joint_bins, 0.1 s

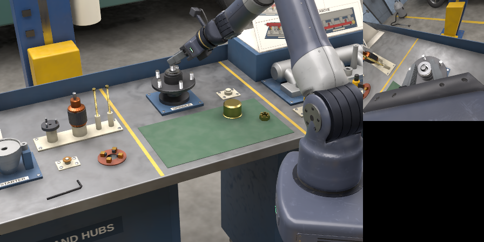R joints 57 47 82 81 30 74, 497 -465 147, 76 -25 -60, -31 -95 1, 35. Torso joints 554. Base. Camera 181 1178 910, 16 -85 -51, -99 -16 -4

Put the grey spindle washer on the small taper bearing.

128 128 128 129 128 127 0 128 128 128 128
